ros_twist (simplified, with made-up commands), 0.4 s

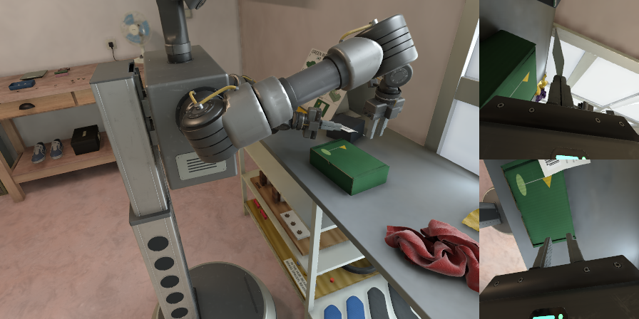R 616 -80 185, -2 14 -99, 99 11 -1, 28. L 590 86 139, 90 -40 -18, 22 6 97, 0. Base. Camera -10 -798 654, 20 83 -53, 96 -28 -7

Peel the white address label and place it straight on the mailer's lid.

right_twist: {linear: {x: 0.000, y: 0.000, z: 0.000}, angular: {x: 0.00, y: 0.00, z: 0.00}}
right_gripper: {position: 0.028}
left_twist: {linear: {x: -0.093, y: -0.201, z: -0.001}, angular: {x: -0.03, y: 0.07, z: -0.30}}
left_gripper: {position: 0.000}
cmd_vel: {linear: {x: 0.000, y: 0.000}, angular: {z: 0.000}}
